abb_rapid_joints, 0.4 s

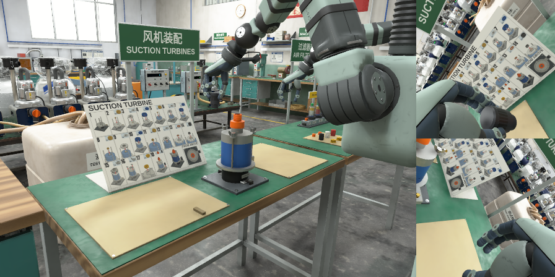R joints 155 53 31 112 40 -16 -60, 497 -256 261, 0 -1 -100, 87 49 0, 35, tips 13 15 105, 20 62 106, 5 63 106, -8 34 55. L joints 160 -1 29 107 39 -21 11, 517 142 300, -3 13 -99, -97 -23 0, 23, tips 12 -21 104, 20 -57 106, 5 -56 105, -8 -37 47. Torso joints 745. Base. Camera -163 816 416, 70 -67 -26, -69 -73 1
T_ROB_R: MoveAbsJ [155.4,52.9,30.8,112.2,39.6,-15.9,-60.2], vmax, fine, tool0;
T_ROB_R: g_MoveTo 34.8;
T_ROB_R: Set_thumb [12.9,15.5,104.7];
T_ROB_R: Set_index [20.0,62.4,105.8];
T_ROB_R: Set_middle [5.2,63.2,105.7];
T_ROB_R: Set_ring [-8.3,34.1,55.2];
T_ROB_L: MoveAbsJ [160.1,-0.9,28.7,107.4,39.1,-20.6,11.0], vmax, fine, tool0;
T_ROB_L: g_MoveTo 22.9;
T_ROB_L: Set_thumb [12.2,-21.3,104.3];
T_ROB_L: Set_index [20.1,-57.4,105.5];
T_ROB_L: Set_middle [5.4,-56.0,104.9];
T_ROB_L: Set_ring [-8.4,-36.5,46.8];
Set_torso [744.9];
Set_base [0.0,0.0,0.0];

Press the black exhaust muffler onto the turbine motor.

T_ROB_R: MoveAbsJ [155.3,52.4,31.2,112.4,39.6,-15.7,-59.6], vmax, fine, tool0;
T_ROB_R: g_MoveTo 34.7;
T_ROB_R: Set_thumb [12.9,15.1,104.7];
T_ROB_R: Set_middle [5.1,62.6,105.7];
T_ROB_R: Set_ring [-8.3,34.3,54.4];
T_ROB_L: MoveAbsJ [160.2,-0.4,28.4,107.8,38.9,-20.3,10.7], vmax, fine, tool0;
T_ROB_L: g_MoveTo 7.5;
T_ROB_L: Set_thumb [13.6,-36.0,100.4];
T_ROB_L: Set_index [18.8,-48.2,103.2];
T_ROB_L: Set_middle [5.1,-50.4,102.5];
T_ROB_L: Set_ring [-8.3,-35.8,47.4];
Set_base [0.1,-83.9,0.1];
